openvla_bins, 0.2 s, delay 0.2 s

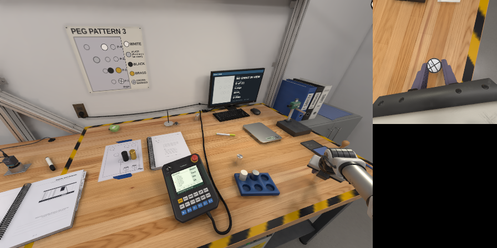R 605 226 654, 41 50 76, 67 41 -62, 30. Base. Head -18 32. Camera 1490, 0 -85 -53

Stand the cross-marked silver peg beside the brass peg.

105 106 117 128 126 127 1 128 128 128 128 128
